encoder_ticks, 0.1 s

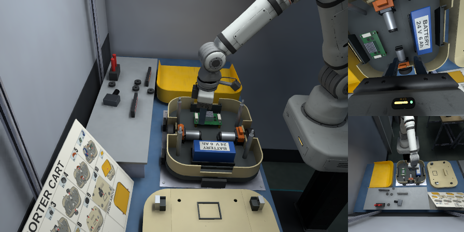R joints -12 25 111 0 43 21, 541 105 165, 1 1 -100, 15 99 1, 42. Torso joints 577. Base. Camera 664 857 769, -3 -78 -63, -100 -1 6
1908,2337,3308,2052,2541,2282,42,577,0,0,2048

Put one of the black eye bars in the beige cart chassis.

1975,2353,3247,2041,2589,2359,35,577,0,0,2048
